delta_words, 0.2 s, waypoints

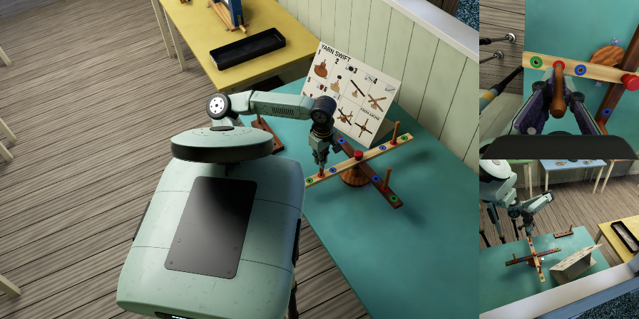R 142 1130 936, 0 100 0, 83 0 56, 12. Base. Camera 1317, -10 75 65, 99 14 0

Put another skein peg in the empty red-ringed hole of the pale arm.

R down 6 tipaway 0 close 12 B500500500
